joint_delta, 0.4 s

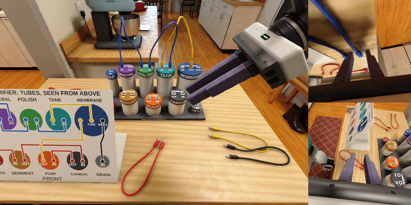R joints 100 60 -77 115 126 -67 -30, 400 -87 306, 5 72 -70, 100 -7 0, 25. L joints -17 59 26 76 93 -50 134, 477 625 17, 73 -11 -67, 15 99 0, 35. Torso joints 375. Base. Head 0 43. Camera 153 0 509, 73 0 -68, 0 -100 0

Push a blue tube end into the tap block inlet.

L501500500500500499500465 B500500500
